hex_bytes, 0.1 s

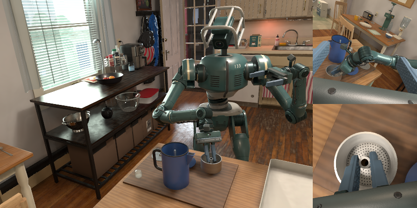R 205 611 911, 4 82 -57, -100 0 -8, 17. L 450 294 1043, -97 7 -24, -24 -11 96, 110. Base. Camera 673, -2 34 94, 100 7 0

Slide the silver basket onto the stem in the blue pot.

89681772C7E6803825FFF800800800800800800000800800800
